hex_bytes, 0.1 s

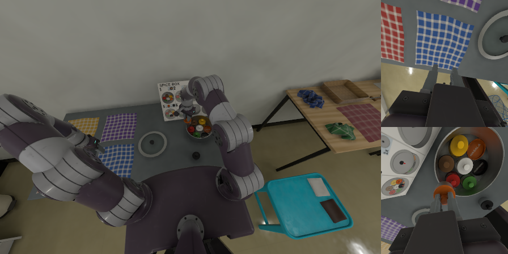R -21 714 515, -1 100 1, 83 2 -56, 18. L -505 665 253, 1 100 -1, 99 0 17, 33. Base. Head -10 58. Camera 1674, 0 85 53, 100 0 0

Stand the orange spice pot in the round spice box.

89F8AF7F47FD80B8B6E1A800800800800800800A6D800800800800800
